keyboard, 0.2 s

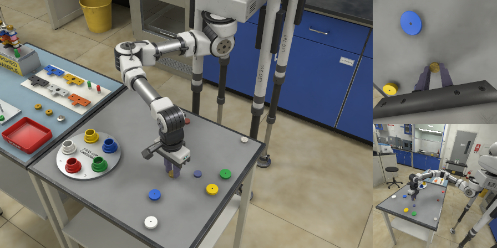R -45 954 790, 0 100 -1, -74 0 68, 24. Base. Camera 972, 0 69 73, 100 0 0

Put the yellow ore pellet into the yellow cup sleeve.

> a8 r14 w5 x2
